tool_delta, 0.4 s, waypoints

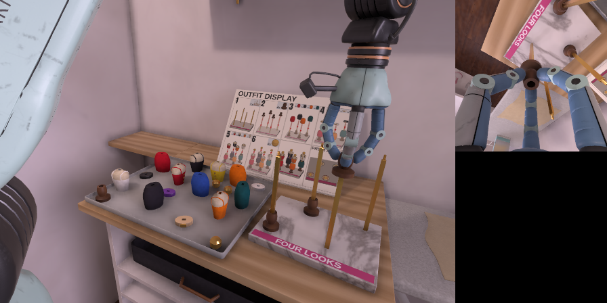R 216 161 420, -1 100 -1, 41 1 91, 20, tips 0 -18 147, 15 9 147, -16 9 146. Base. Camera 385, 1 36 93, 100 -3 0

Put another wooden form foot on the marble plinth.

R501500541488501499485t500506498i492496497m508496497 B500500500
